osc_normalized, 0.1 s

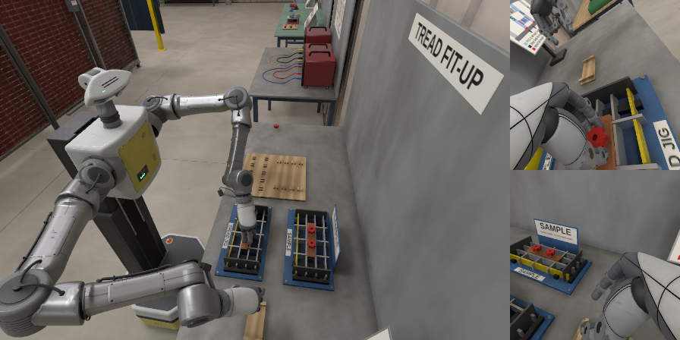R 629 -400 151, -5 50 -87, 99 10 0, 21, tips 14 25 134, 17 77 136, 7 47 80, -11 43 71. L 563 -142 61, 1 1 -100, -38 93 1, 23, tips 15 -31 134, 26 -70 135, 7 -70 135, -11 -47 60. Base. Camera 730 -753 959, -14 74 -66, 99 17 -3

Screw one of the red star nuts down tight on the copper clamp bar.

[0.000, 0.000, 0.000, 0.000, 0.000, 0.000, 0.59, 0.000, 0.000, 0.000, 0.000, 0.000, 0.000, 0.000, 0.000, 0.000, 0.000, 0.000, 0.000, -0.006, 0.000, -0.006, -0.014, 0.003, -0.203, 0.83, 0.000, 0.000, 0.000, 0.000, 0.000, 0.000, 0.000, 0.000, 0.000, 0.000, 0.000, 0.000, 0.000, 0.000, 0.000]
